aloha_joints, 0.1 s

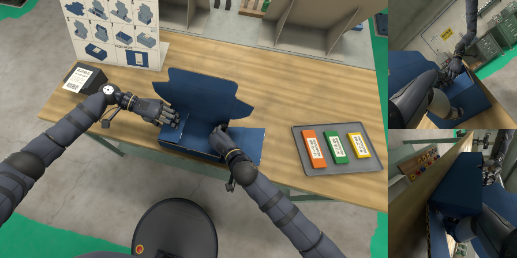R joints 23 39 -59 106 5 -30 -25, 528 -94 874, 78 -11 -61, 14 99 0, 0, tips 16 33 124, 23 46 124, 4 47 125, -13 48 122, -27 50 109. L joints 27 35 -35 80 114 -70 -86, 484 112 922, -1 -57 -82, 1 82 -57, 66, tips 15 -7 125, 21 -88 126, 4 -87 125, -12 -88 122, -28 -90 109. Torso joints 790. Base. Camera 254 -60 1527, 37 11 -92, 28 -96 -1
[0.469, 0.616, -0.604, 1.399, 1.994, -1.223, -1.503, 0.69, 0.015, -0.007, 0.125, 0.021, -0.088, 0.126, 0.004, -0.087, 0.125, -0.012, -0.088, 0.122, -0.028, -0.090, 0.109, 0.402, 0.686, -1.034, 1.846, 0.083, -0.520, -0.428, 0.00, 0.016, 0.033, 0.124, 0.023, 0.046, 0.124, 0.004, 0.047, 0.125, -0.013, 0.048, 0.122, -0.027, 0.050, 0.109, 0.790, 0.000, 0.000, 0.000]

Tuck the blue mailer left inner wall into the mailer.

[0.509, 0.633, -0.665, 1.450, 1.885, -1.184, -1.399, 0.64, 0.015, -0.010, 0.125, 0.021, -0.086, 0.126, 0.004, -0.086, 0.126, -0.012, -0.084, 0.122, -0.027, -0.086, 0.109, 0.392, 0.681, -1.028, 1.833, 0.068, -0.508, -0.426, 0.00, 0.017, 0.048, 0.119, 0.020, 0.038, 0.120, 0.004, 0.045, 0.124, -0.013, 0.046, 0.121, -0.027, 0.050, 0.109, 0.790, 0.000, 0.000, 0.000]
